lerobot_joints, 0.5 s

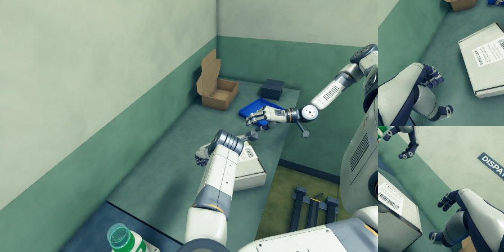R joints 7 83 -56 132 106 39 -62, 440 -241 925, 73 19 -65, 53 44 72, 57, tips 15 11 124, 24 83 125, 6 82 125, -10 40 66, -21 39 60. L joints 89 43 -98 119 59 -59 51, 492 68 956, -5 3 -100, -82 57 5, 56, tips 15 -11 124, 21 -82 125, 4 -82 125, -13 -83 122, -28 -85 110. Torso joints 702. Base. Camera 283 508 1564, 43 -64 -64, -87 -49 -9
{"right_j1.pos": 6.6, "right_j2.pos": 82.9, "right_j3.pos": -56.1, "right_j4.pos": 131.9, "right_j5.pos": 106.0, "right_j6.pos": 38.9, "right_j7.pos": -61.8, "right_grip.pos": 59, "right_thumb_x.pos": 14.6, "right_thumb_y.pos": 10.9, "right_thumb_z.pos": 124.4, "right_index_x.pos": 23.8, "right_index_y.pos": 83.1, "right_index_z.pos": 125.5, "right_middle_x.pos": 6.0, "right_middle_y.pos": 81.8, "right_middle_z.pos": 125.0, "right_ring_x.pos": -9.7, "right_ring_y.pos": 39.9, "right_ring_z.pos": 66.1, "right_little_x.pos": -21.5, "right_little_y.pos": 39.4, "right_little_z.pos": 59.8, "left_j1.pos": 89.0, "left_j2.pos": 42.5, "left_j3.pos": -97.5, "left_j4.pos": 119.5, "left_j5.pos": 59.4, "left_j6.pos": -59.4, "left_j7.pos": 51.3, "left_grip.pos": 58, "left_thumb_x.pos": 15.2, "left_thumb_y.pos": -11.3, "left_thumb_z.pos": 124.2, "left_index_x.pos": 21.2, "left_index_y.pos": -82.2, "left_index_z.pos": 125.3, "left_middle_x.pos": 3.6, "left_middle_y.pos": -82.0, "left_middle_z.pos": 125.2, "left_ring_x.pos": -12.8, "left_ring_y.pos": -82.7, "left_ring_z.pos": 121.9, "left_little_x.pos": -27.9, "left_little_y.pos": -84.8, "left_little_z.pos": 109.5, "t1.pos": 702.3, "forward.pos": 0.0, "left.pos": 0.0, "turn_left.pos": 0.0}

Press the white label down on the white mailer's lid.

{"right_j1.pos": 9.1, "right_j2.pos": 86.7, "right_j3.pos": -52.8, "right_j4.pos": 128.2, "right_j5.pos": 105.6, "right_j6.pos": 36.1, "right_j7.pos": -47.5, "right_grip.pos": 59, "right_thumb_x.pos": 14.7, "right_thumb_y.pos": 11.9, "right_thumb_z.pos": 124.4, "right_index_x.pos": 23.6, "right_index_y.pos": 82.5, "right_index_z.pos": 125.5, "right_middle_x.pos": 6.2, "right_middle_y.pos": 81.6, "right_middle_z.pos": 125.1, "right_ring_x.pos": -9.8, "right_ring_y.pos": 40.3, "right_ring_z.pos": 65.6, "right_little_x.pos": -20.9, "right_little_y.pos": 39.5, "right_little_z.pos": 59.1, "left_j1.pos": 91.9, "left_j2.pos": 49.7, "left_j3.pos": -96.6, "left_j4.pos": 128.6, "left_j5.pos": 60.5, "left_j6.pos": -64.9, "left_j7.pos": 57.1, "left_grip.pos": 58, "left_thumb_x.pos": 15.0, "left_thumb_y.pos": -11.3, "left_thumb_z.pos": 124.2, "left_index_x.pos": 21.2, "left_index_y.pos": -82.1, "left_index_z.pos": 125.3, "left_middle_x.pos": 3.6, "left_middle_y.pos": -82.2, "left_middle_z.pos": 125.2, "left_ring_x.pos": -13.0, "left_ring_y.pos": -82.7, "left_ring_z.pos": 121.9, "left_little_x.pos": -27.9, "left_little_y.pos": -84.8, "left_little_z.pos": 109.5, "t1.pos": 701.8, "forward.pos": 0.0, "left.pos": -0.1, "turn_left.pos": 0.0}
